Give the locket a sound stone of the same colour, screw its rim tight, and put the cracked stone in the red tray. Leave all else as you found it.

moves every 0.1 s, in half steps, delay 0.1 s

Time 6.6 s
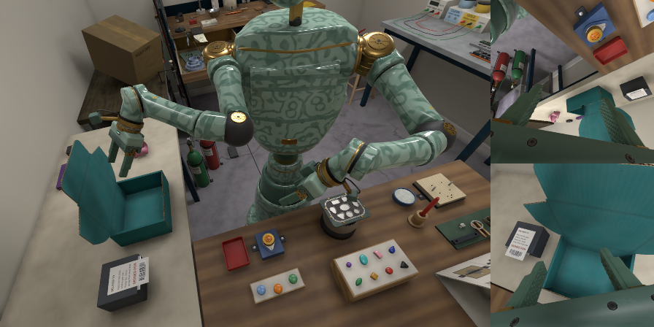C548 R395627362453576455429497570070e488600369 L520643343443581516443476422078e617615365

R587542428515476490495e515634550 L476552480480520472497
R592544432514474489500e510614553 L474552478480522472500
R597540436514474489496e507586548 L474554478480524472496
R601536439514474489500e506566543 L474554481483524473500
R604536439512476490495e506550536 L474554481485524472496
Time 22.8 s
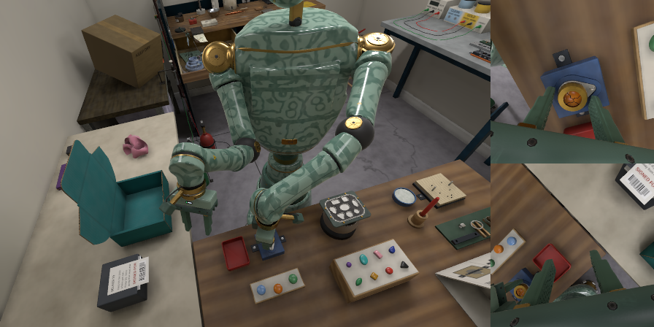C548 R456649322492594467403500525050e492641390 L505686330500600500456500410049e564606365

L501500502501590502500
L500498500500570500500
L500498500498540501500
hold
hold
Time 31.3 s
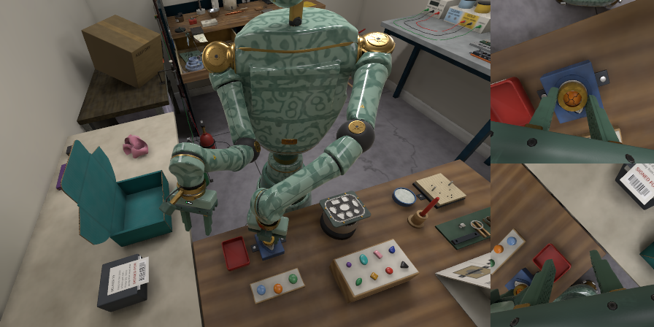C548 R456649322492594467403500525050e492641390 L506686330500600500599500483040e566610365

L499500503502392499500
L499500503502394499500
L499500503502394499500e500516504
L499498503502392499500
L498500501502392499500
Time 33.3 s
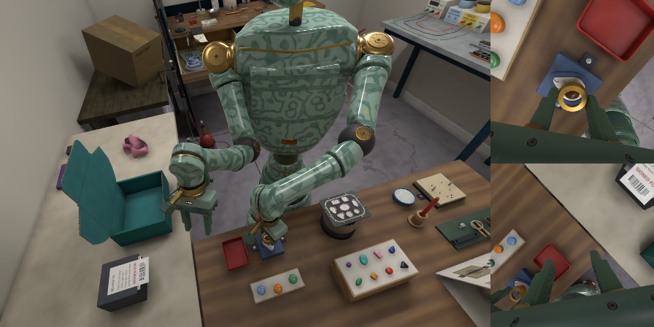C548 R456649322492594467403500525050e492641390 L506681330500600500441500581040e568614366

L514470500496506500500
L528448499492510503500
R504500502 L543434501489514502500e574478475
R515504505500498500500e494512509 L563430503487518501500
R527512509500494500500e490522518 L582440503486520500500
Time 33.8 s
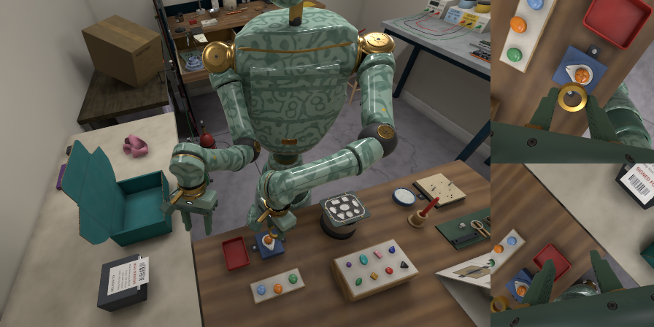C548 R457649322492594467403500524050e491642391 L515668330498600491449506586040e584610360

R546522513500488500500e495530529 L595454501484520501500
R565528516499484498500e491536539 L602464504484522501500
R579534521500482500500e479544546 L605468505485522502500
R586540524500480500500e479542549 L604470503485520502500
R590546526499478498500e488536548 L596472503484518501500
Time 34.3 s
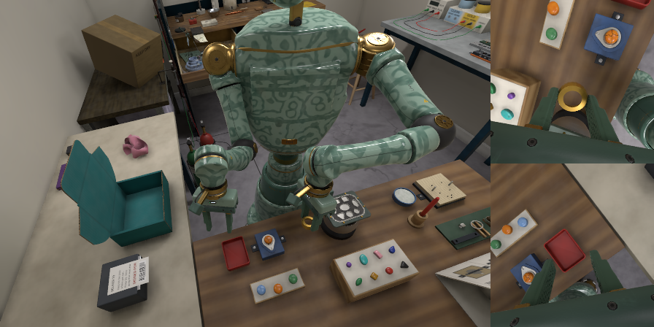C548 R472656326495594466401499512050e489649399 L538659330493597479464517592040e609605360

R591544525501478497500e489530542 L585474503486518500500
R591546525501478497500e486526537 L565482502490514499500
R589548524502478499494e486522535 L543488501496508500500
R579548521500480500500e490516530 L522494501497504499500
R568542518499482498500e494512525
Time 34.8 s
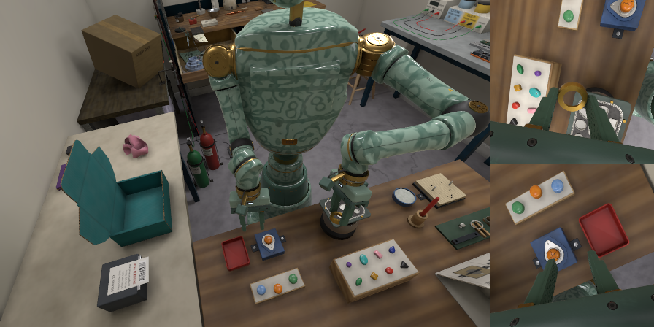C548 R495668331502594466400499493044e486657409 L555654330489595471475526593040e630602367

R549534514501488497500e501510521
R532524510501492497500e500506512
R518510505e497504507
hold
hold
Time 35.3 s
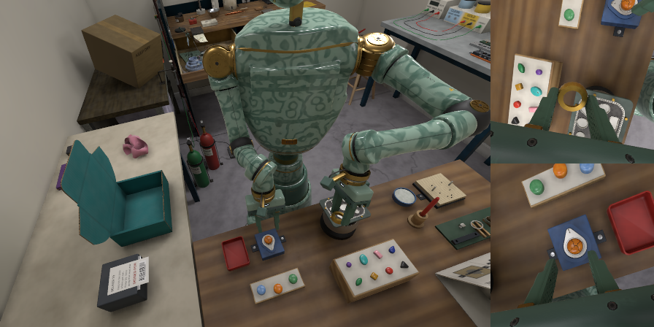C548 R505675334505594466401500485044e485659414 L555654330490595470476526593040e631602367

hold
R500510488500498500495
R499522477500498500491e502496492
R499530472e501496490
R496532474e495496492
R498530485e493500497
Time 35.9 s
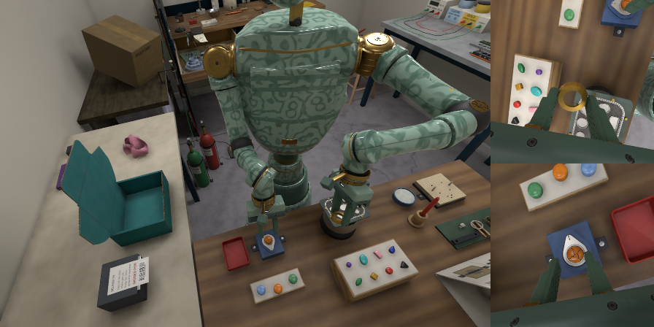C548 R505679330506594467401500484035e485658412 L555654330490595470476526593040e631602367

R498526494e492502503
R500516500e496504505
Re498502504
hold
R498500501500502500480
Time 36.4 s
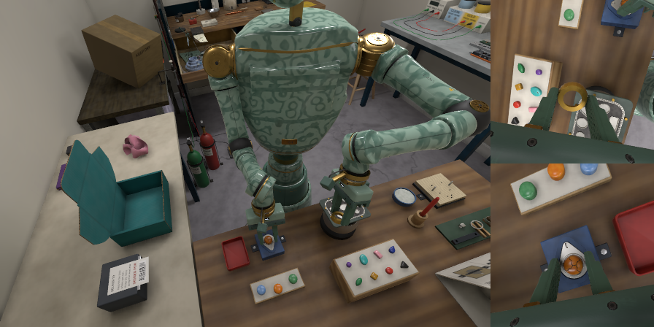C548 R505685327506594466401500484035e484658412 L555654330490595470476526593040e631602367

hold
hold
hold
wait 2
R500484500
R494468499
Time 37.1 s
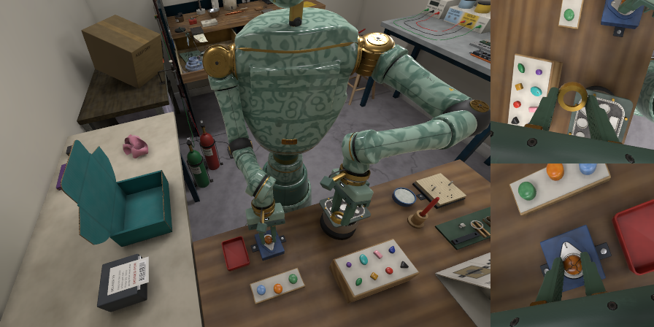C548 R505685327506594466401501484025e484658412 L555654330490595470476526593040e631602367

R471466492500506500500
R444474483500514500500
R417486474500522500500
R403494469501526502500
R401500470501526502500
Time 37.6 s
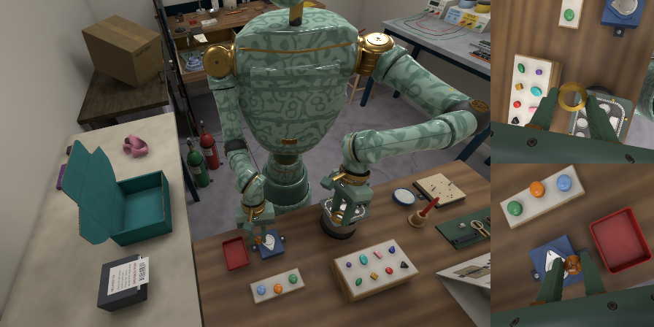C548 R491678324502594466400501496025e477656407 L555654330490595470476526593040e631602367

R413506474498522501500e470494486
R445518485498514501500
R477526493
R496520500
hold
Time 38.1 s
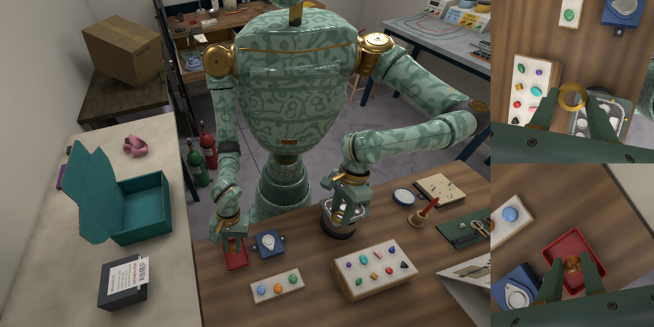C548 R476681319497594466400500509025e474656406 L555654330490595470476526593040e631602367

hold
hold
R500512500
R500526500
R501534502
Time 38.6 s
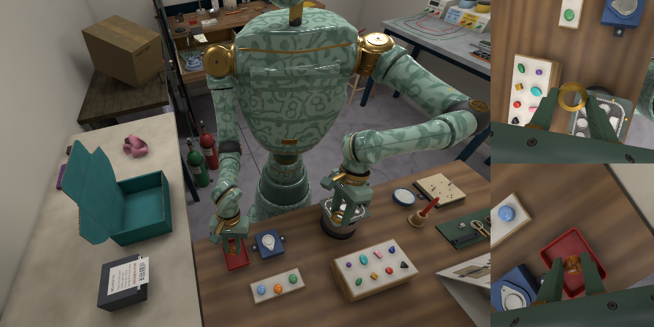C548 R476683319497594466400500509025e475656407 L555654330490595470476526593040e631602367

R501532502
R501526502
R501518502500500500510
R501508502500500500508
hold
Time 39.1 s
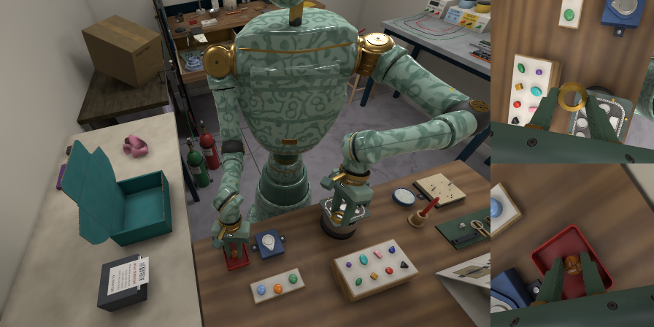C548 R476691319497594466400500509029e477657409 L555654330490595470476526593040e631602367

hold
hold
hold
R498484501
R500466500
R507444496
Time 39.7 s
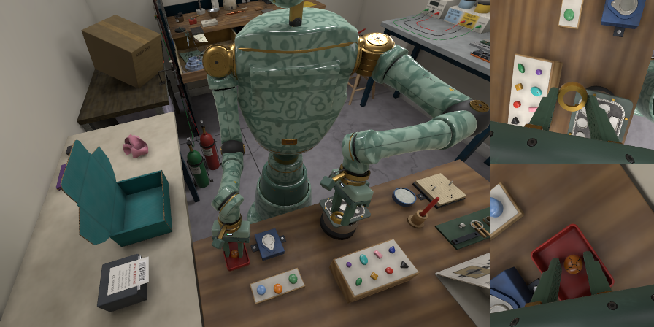C548 R476689319497594466400500509033e477657409 L555654330490595470476526593040e631602367

R519434488500498500503
R546452468497492499500
R575478450497486499500
R593496441497482499500e547462454
R595500440496482500504
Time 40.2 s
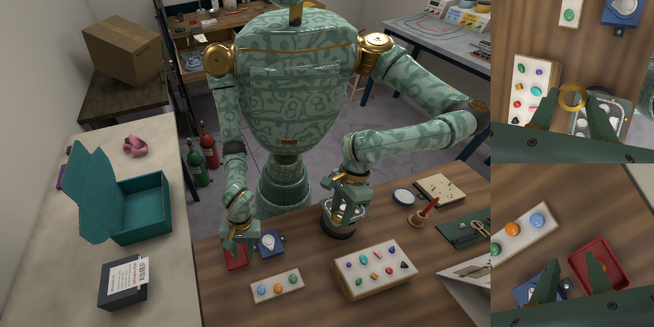C548 R487679311499594465400500502036e480652401 L555654330490595470476527593040e631602367

R586502446496484500500
R578502451496486500500
R561502462496488498500
R543500475496492498500
R521500489
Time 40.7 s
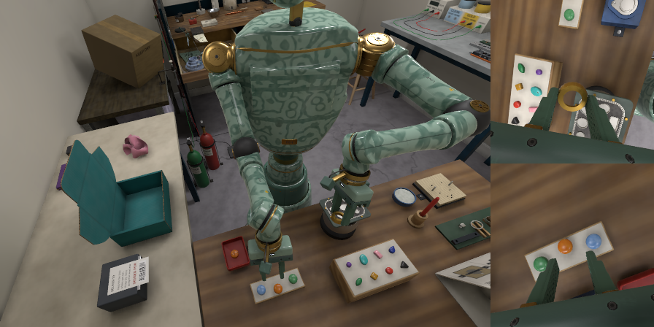C548 R507679298504593463401500490040e491641390 L555654330490595470476526593040e631602367

hold
hold
hold
R501510490500500500497
R502522480500500500495
R504530476
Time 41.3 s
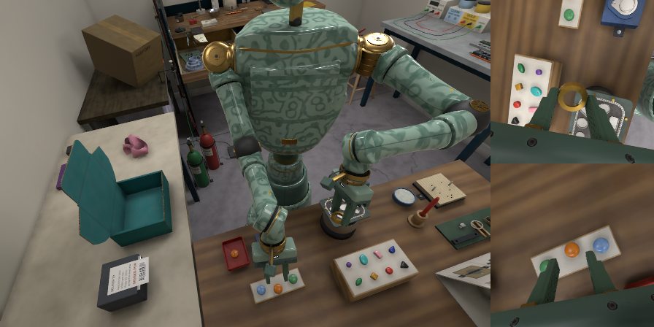C548 R508680297504592462401500489037e492639389 L555654330490595470476526593040e631602367

R503532479
R504528488
R502524496
R501516502
hold
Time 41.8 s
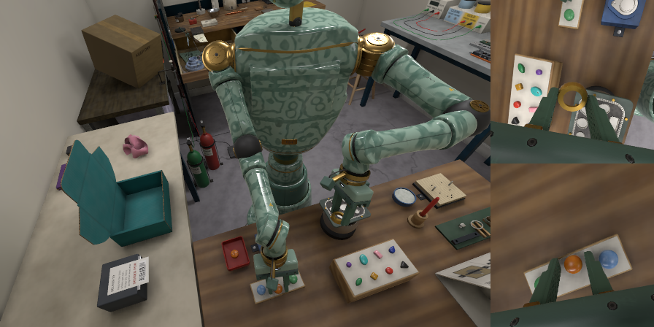C548 R509688292504592462401500489035e493634385 L555654330490595470476526593040e631602367

hold
R500498500500500500480
hold
hold
hold
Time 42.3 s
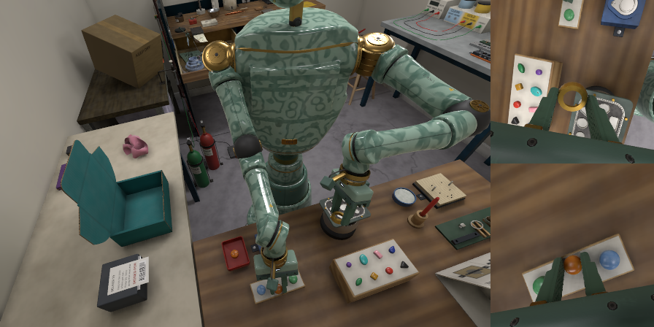C548 R509689292504592462401500489025e493634385 L555654330490595470476526593040e631602367

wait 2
R500484500
R499468503
R497450514
R495446529e489532521
R491460560500498500500
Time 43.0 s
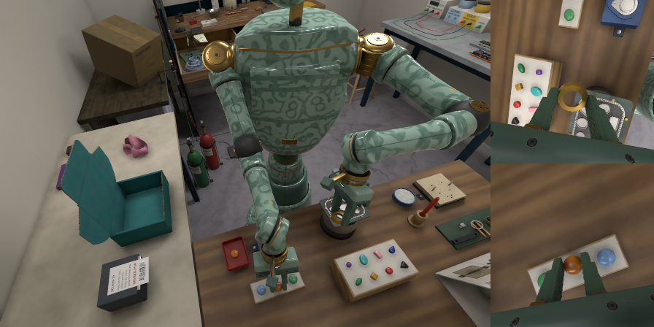C548 R509683293504592462401500489025e493635386 L555654330490595470476526593040e631602367

R486484590
R485498607502496499500
R485500607
R486502598503498501500e468550570
R488504586503498501500
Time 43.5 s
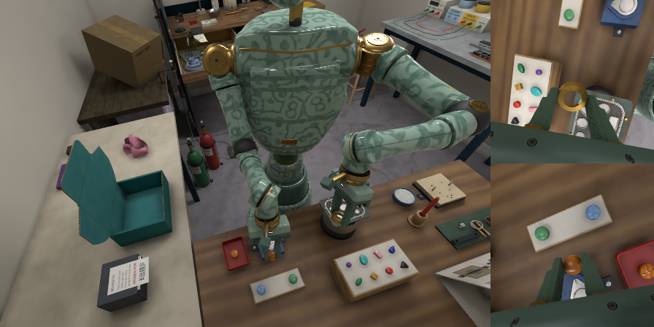C548 R506678315506592461401500487025e489653403 L555654330490595470476526593040e631602367

R491516557
R495524527
R500520507
hold
hold
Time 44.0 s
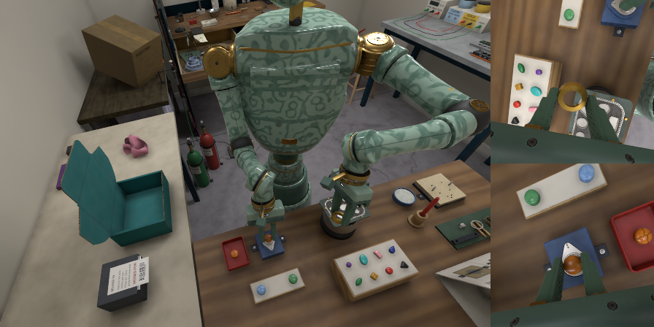C548 R505682327506592462401500486025e485659414 L555654330490595470476526593040e631602367

hold
R498504501
R498510501
R499512503e495504503
R501510502e488502500
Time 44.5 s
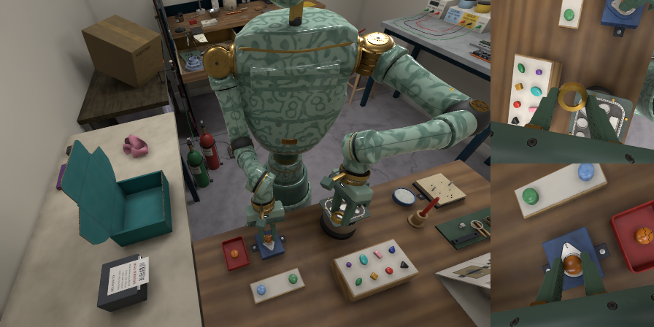C548 R504683327506592462401500486025e486659414 L555654330490595470476526593040e631602367

R500508500
R498506501
hold
hold
hold
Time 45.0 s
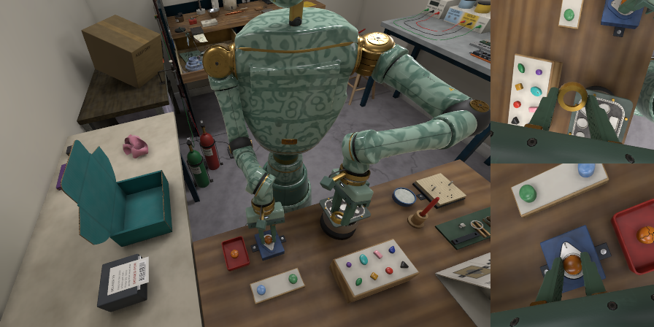C548 R505685328506592462401500486025e484659415 L555654330490595470476526593040e631602367

R500500500
hold
R500500500500500500511
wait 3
R499490503
R499474503
R495454503
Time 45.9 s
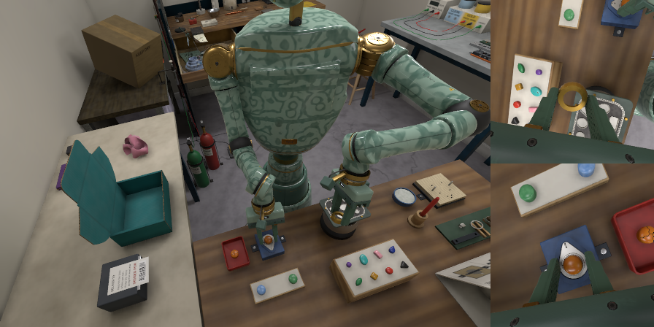C548 R505684328506592462401500486036e484659415 L555654330490595470476526593040e631602367

R487432506
R464428511502506499504
R430442516503518501500
R401458520506526501504 L491502501501498502500
R391466522506528501500 L477506501504496500500
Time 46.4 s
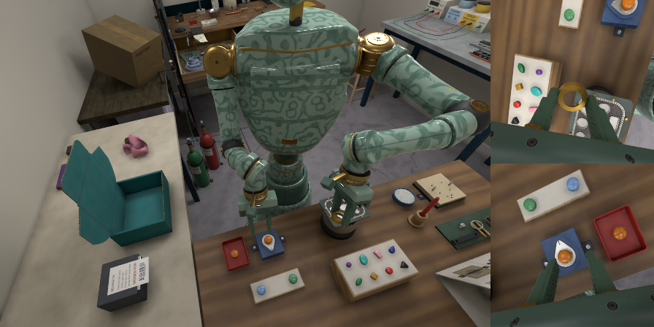C548 R497670330503593462400500491040e475658410 L555654330489595470476526593040e631602368

R388470521504528500503 L455514500508492497500
R386472522504528500500e405484499 L431520499511486498500
R391472522506526501503e403478500 L412528499513480499500
R397472520506526501500e412474503 L400532499516478499500
R414476517504522500500e432476505 L396532500518478498500
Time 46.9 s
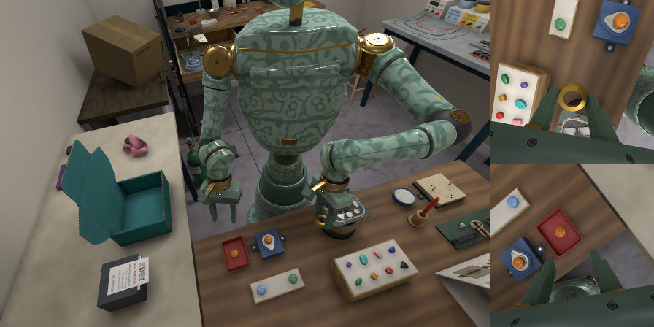C548 R469662336495594466401500516049e452655410 L542659330493597477466519592040e616605362

R439484512504516500500e452482507 L393532499518478498500
R465490508e472488504 L397534499516480499500
R483496503500504500500e487494501 L409538498514480500500
R497498502500502500500e494498502 L426546499512482500500
L446556501509486499500
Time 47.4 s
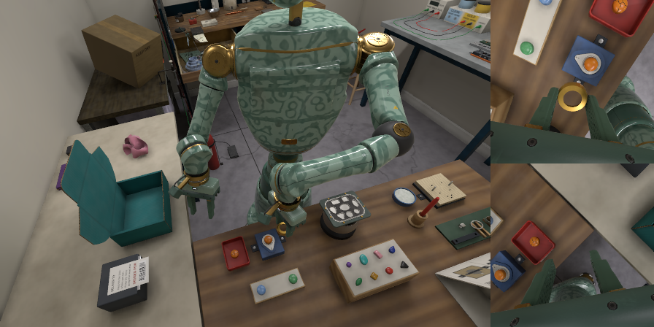C548 R454658339491595469404500528049e441651411 L515668330499600493449506586040e584609360

L462556500507488500500
L476548499507490500500
L486530500
hold
hold
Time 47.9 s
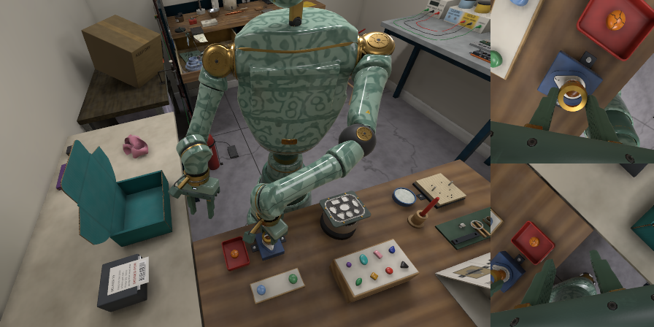C548 R454658339491595469404500528049e441651411 L505681330500600500441500581040e568615366

hold
hold
L500500500
hold
L500500500
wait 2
